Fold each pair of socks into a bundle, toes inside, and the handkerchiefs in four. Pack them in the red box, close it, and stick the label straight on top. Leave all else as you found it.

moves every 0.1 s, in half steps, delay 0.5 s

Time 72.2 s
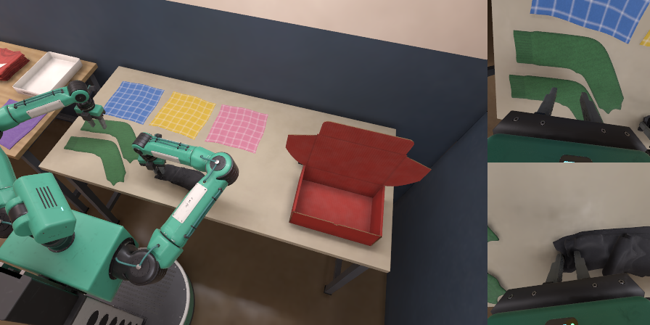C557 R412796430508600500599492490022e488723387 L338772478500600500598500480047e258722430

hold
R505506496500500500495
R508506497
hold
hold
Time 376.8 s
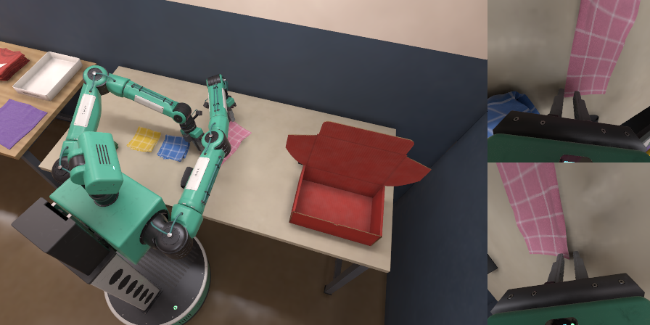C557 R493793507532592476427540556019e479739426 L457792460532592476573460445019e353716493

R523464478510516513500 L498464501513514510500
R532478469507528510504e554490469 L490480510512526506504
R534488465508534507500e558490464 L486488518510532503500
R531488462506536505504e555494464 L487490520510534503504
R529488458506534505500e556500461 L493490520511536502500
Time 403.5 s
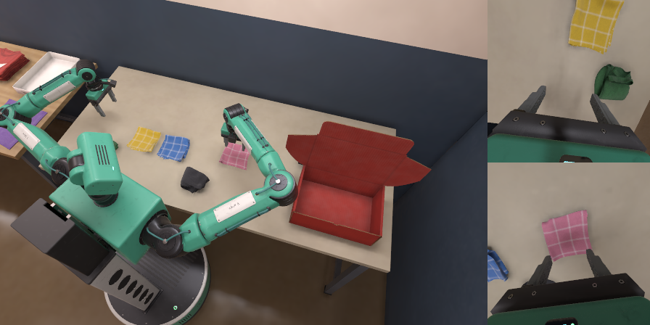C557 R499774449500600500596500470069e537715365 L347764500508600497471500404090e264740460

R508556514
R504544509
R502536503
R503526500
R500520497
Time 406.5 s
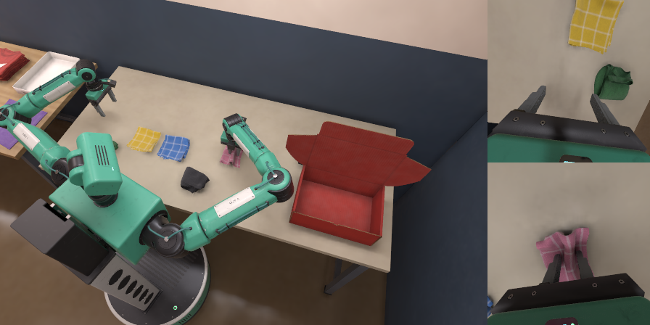C557 R497796456501600500595499470025e536725374 L347764499509600497471500404090e264740460

R492512499500500503495
R492512499
R493512498500500503495
R493512498500498503495
R493512498
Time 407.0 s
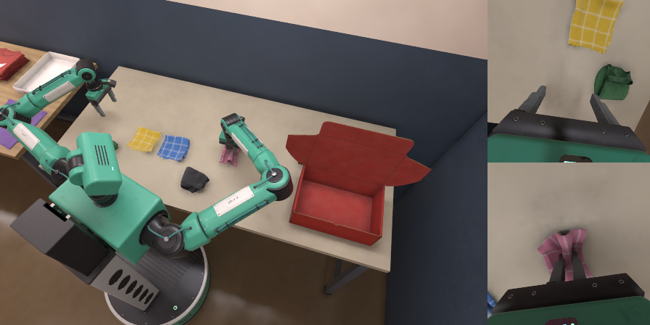C557 R495796457501600500595499470014e535724375 L347764499509600497471500404090e264740460

R493512498
hold
R498512497500500500490
hold
hold
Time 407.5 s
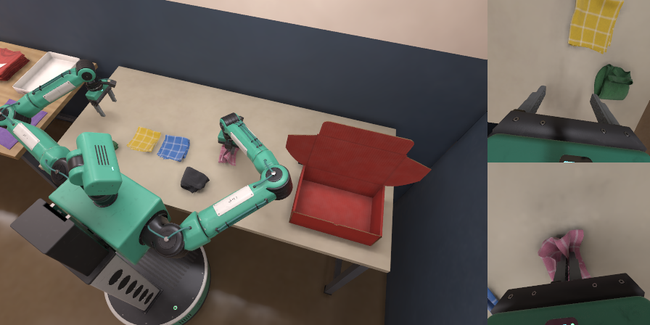C557 R494796457501600500596499471004e535724376 L347764499509600497471500404090e264740460

R499512496500500503500
hold
hold
R498504497
R498496497
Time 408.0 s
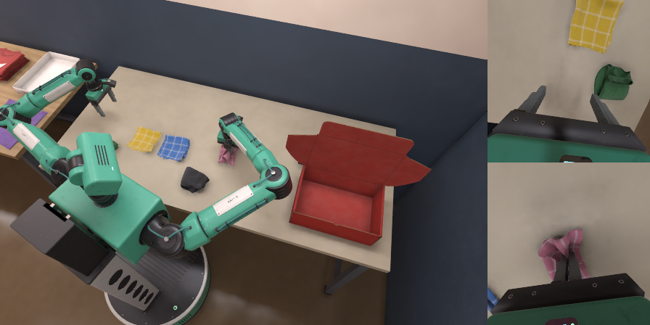C557 R493796457501600500596499471003e535724376 L347764499509600497471500404090e264740460

R499490496
R499482496
R499478496
R500478497
R500480497
R502480499 L500498497
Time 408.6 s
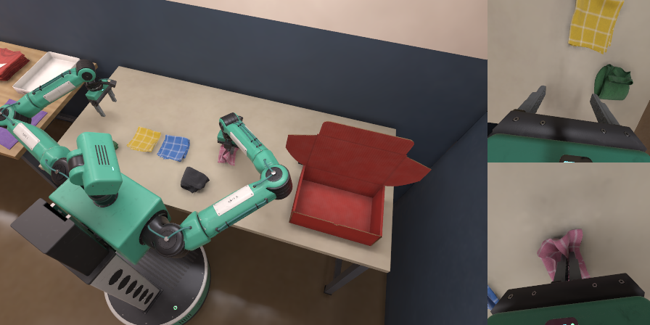C557 R493796457500600500596500471003e535724376 L347764500509600497471500404090e264740460

R500480497
R500480497
R500480497
R500480497
hold
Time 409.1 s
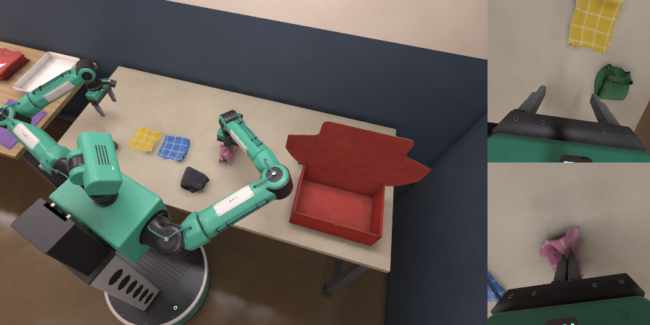C557 R493791457500600500596500471003e535722375 L347764500509600497471500404090e264740460

hold
R502500499
hold
hold
hold
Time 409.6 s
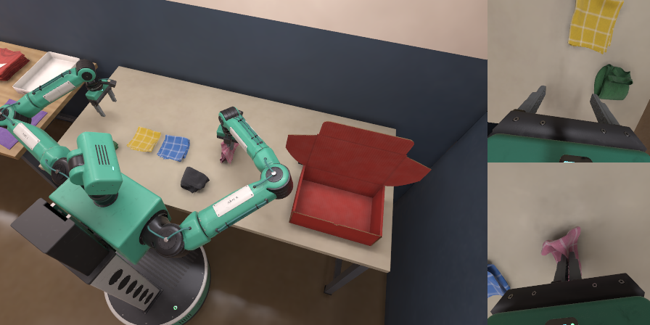C557 R493786457500600500596500470003e535720374 L347764499509600497471500404090e264740460

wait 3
R502478496e496484498
R502456493
R503444490
R506446488
R511448482
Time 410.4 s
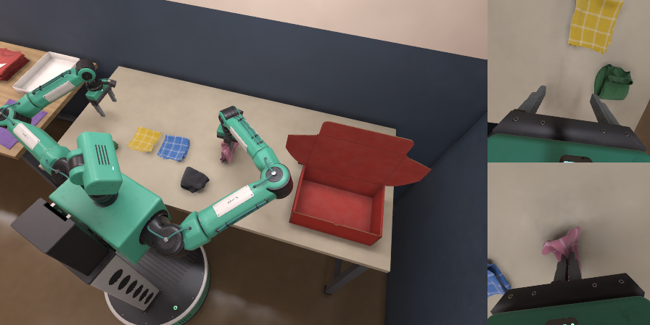C557 R493786457500600500596500470003e535720374 L347764499509600497471500404090e264740460

R515448476
R519448468
R524448459e508480461
R530450453e510480453
R531454452
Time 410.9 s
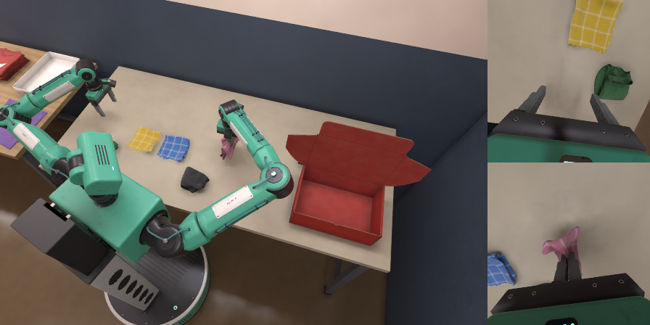C557 R494774455500600500596500470003e534715372 L347764499509600497471500404090e264740460

R520472467
R508488487
R500498497
hold
hold
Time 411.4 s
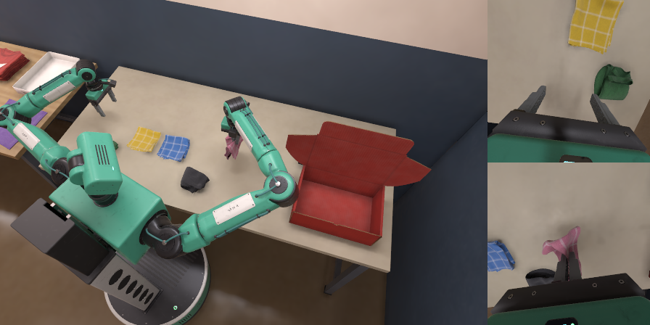C557 R500761446500600500595500470003e537710361 L347764499509600497471500404090e264740460

R516492478
R537482452
R549476436
R554476435e514506432
R554480439e510506437
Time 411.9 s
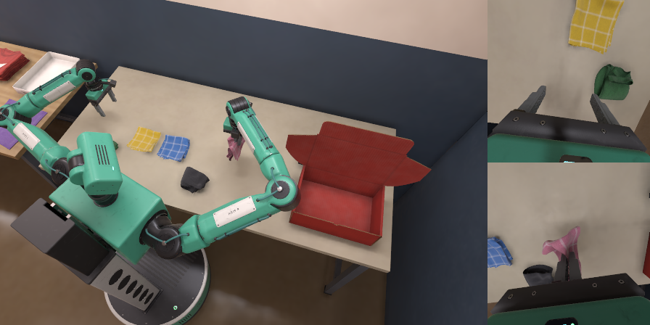C557 R502758443500600500595500470003e538709357 L347764500509600497471500404090e264740460

R555482444e510512440
R558484447e509516446
R560488450e507516450
R561492452
R564494455
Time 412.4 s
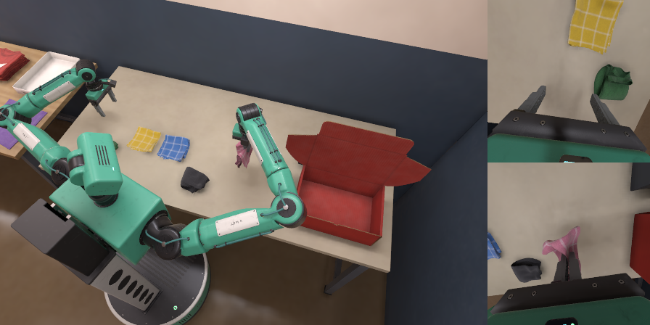C557 R513754430500600501595501470003e541711344 L347764499509600497471500404090e264740460

R564494459
R566494458
R567496460e500514463
R569496458e499512466
R571496462e500512473
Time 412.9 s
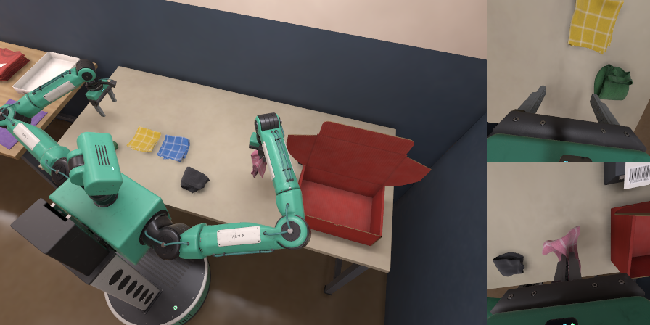C557 R529751417499600500595501470003e543715328 L347764499509600497471500404090e264740460

R571498464
R573498468
R574498469
R577498472500500497500
R580500473
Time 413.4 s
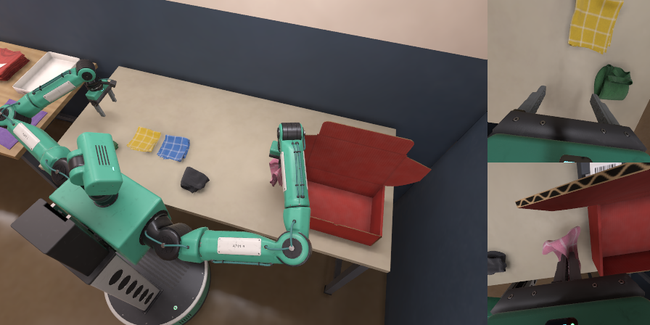C557 R547750406499600500595501470003e544720317 L347764499509600497471500404090e264740460

R582504473e500500500
R584506472e500498503
R585508474e501498512
R584512475e503500518
R581514474e503500518
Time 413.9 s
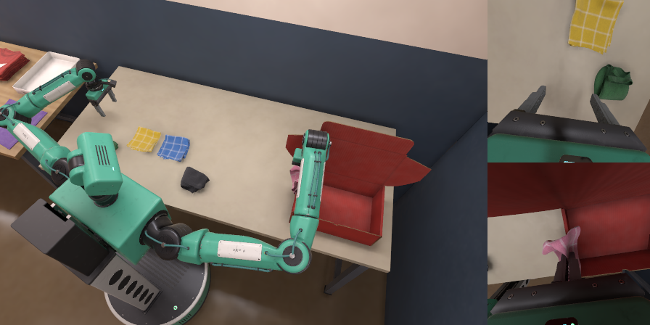C557 R568750398500600500596500470003e544724313 L347764499508600497471500404090e264740460

R576516475502500499500e503502518
R572524479e503504520
R567536482e505506526
R562550486
R557560490
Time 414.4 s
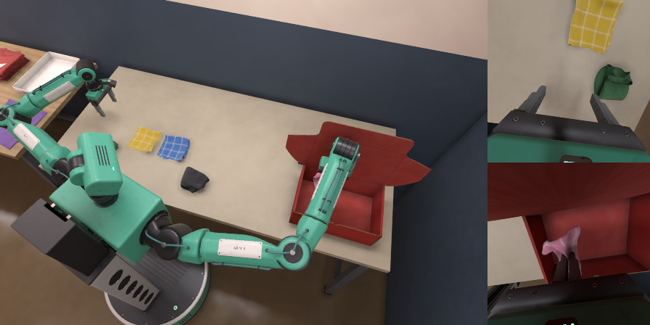C557 R591752391499600500596500470003e544724314 L347764499508600498471500404090e264740460

R541546494
R516520498
hold
hold
hold
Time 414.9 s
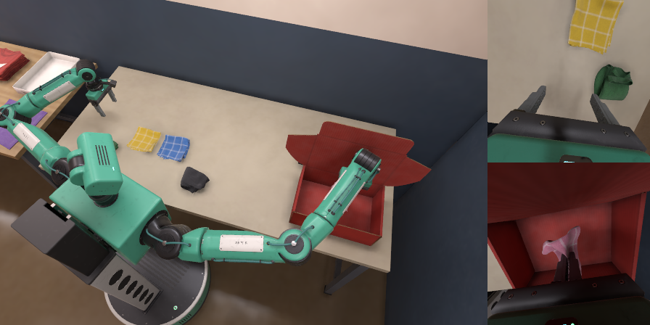C557 R610763385499600500596501470003e546726320 L347764499508600498471500404090e264740460

hold
hold
R497496500
R496496501
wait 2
R500518497
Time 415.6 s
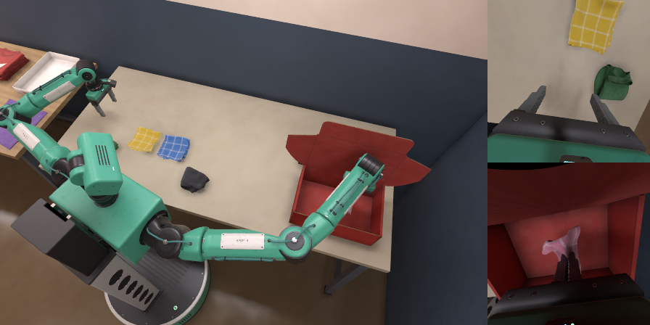C557 R614767385500600500596500470003e546728322 L347764499508600498471500404090e264740460

R501538494
R501548494
R499544496
R499542496
R498540497e502508499
R499540498
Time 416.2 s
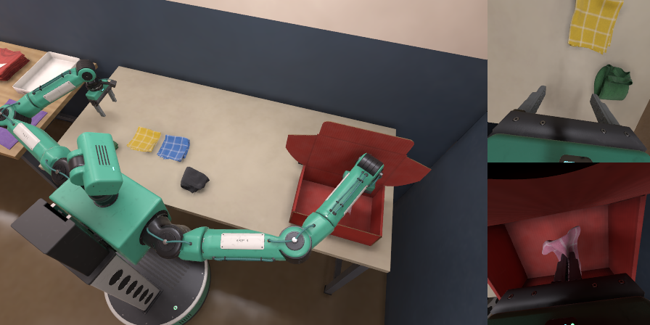C557 R614769385500600500596500470003e546728322 L347764499508600498471500404090e264740460

R499536498
R499538498
R499536498
R497534500
R497530500
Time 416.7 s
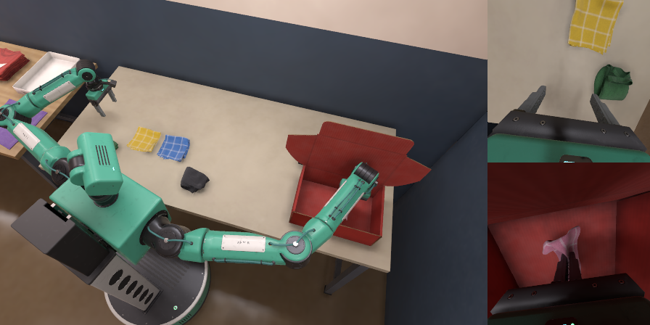C557 R614781384500600500596500471003e547733320 L347764499508600498471500404090e264740460

R497518500
R499506498
hold
hold
R499502498
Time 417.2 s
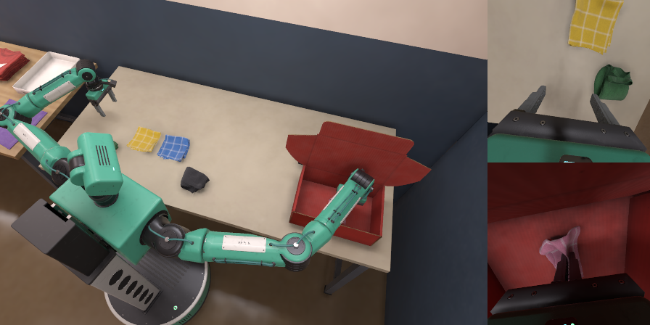C557 R614792384500600500596500471003e547736319 L347764499508600498471500404090e264740460

R499506498
R499508498
R499508498
R499508498
hold
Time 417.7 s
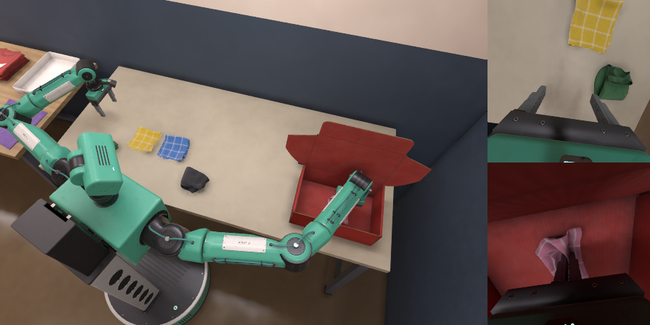C557 R614795384500600500596500471003e547737319 L347764499508600498471500404090e264740460

hold
R503508498500500500510
R505508496501500502512
R508508494
R510508493500500500508
R511508494
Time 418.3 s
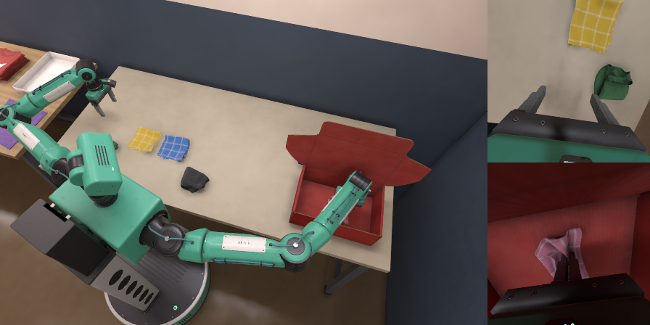C557 R614795384501600500596500471003e547737319 L347764499509600498471500404090e264740460

R510508493498500501508
R510508493
R510508493500502500508
R510508493
R510508493501500502509
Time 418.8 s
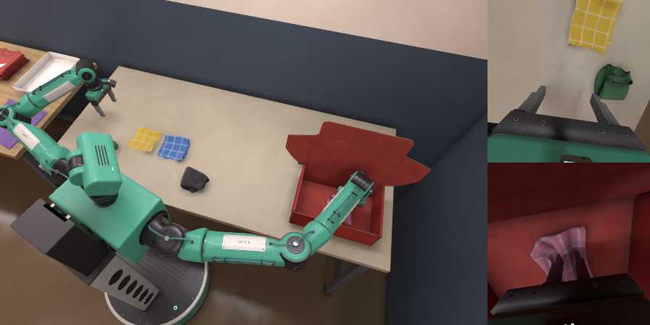C557 R615795384501600500596500471023e547737320 L347764499509600497471500404090e264740460

R510508493
R508508494498500501508
R508508494
R510508493501500502508
R510508493501500502500
